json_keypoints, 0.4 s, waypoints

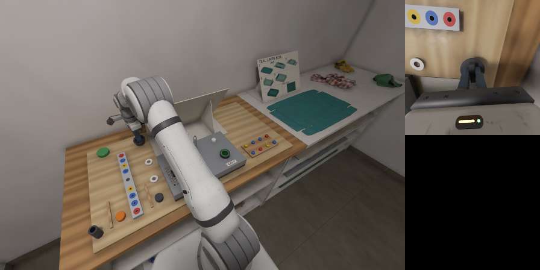R 699 113 60, 1 0 -100, 99 17 1, 13. Base. Camera -4 110 660, 64 -35 -69, -48 -88 0
{"arm": {"points": [698.3, 112.2, 179.7, 683.0, 109.9, 59.6, 715.7, 115.5, 59.9]}, "base": [0.0, 0.0, 0.000]}

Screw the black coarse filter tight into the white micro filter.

{"arm": {"points": [599.1, 133.9, 300.9, 585.6, 130.7, 180.8, 614.0, 137.5, 181.0]}}
